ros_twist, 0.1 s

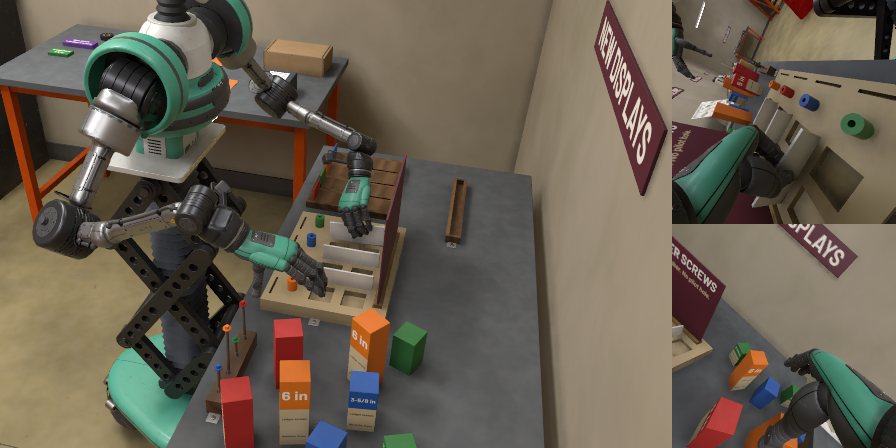R 397 -442 1052, 24 5 -97, 95 19 24, 96, tips 15 -12 123, 21 106 124, 4 106 125, -13 107 122, -28 104 102. L 436 63 844, 32 -9 -94, 25 97 -1, 0, tips 16 -39 124, 20 -54 127, 4 -51 124, -12 -47 122, -27 -49 110. Base. Camera 638 -1320 1804, -15 82 -56, 98 22 5

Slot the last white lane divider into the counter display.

right_twist: {linear: {x: 0.000, y: 0.000, z: 0.000}, angular: {x: 0.00, y: 0.00, z: 0.00}}
right_gripper: {position: 0.096}
right_thumb: {thumb_x: 0.000, thumb_y: 0.000, thumb_z: 0.000}
right_index: {index_x: 0.000, index_y: 0.000, index_z: 0.000}
right_middle: {middle_x: 0.000, middle_y: 0.000, middle_z: 0.000}
right_ring: {ring_x: 0.000, ring_y: 0.000, ring_z: 0.000}
right_little: {little_x: 0.000, little_y: 0.000, little_z: 0.000}
left_twist: {linear: {x: 0.009, y: 0.000, z: -0.023}, angular: {x: 0.05, y: 0.21, z: 0.00}}
left_gripper: {position: 0.000}
left_thumb: {thumb_x: 0.000, thumb_y: 0.000, thumb_z: 0.000}
left_index: {index_x: 0.000, index_y: 0.000, index_z: 0.000}
left_middle: {middle_x: 0.000, middle_y: 0.000, middle_z: 0.000}
left_ring: {ring_x: 0.000, ring_y: 0.000, ring_z: 0.000}
left_little: {little_x: 0.000, little_y: 0.000, little_z: 0.000}
cmd_vel: {linear: {x: 0.000, y: 0.000}, angular: {z: 0.00}}
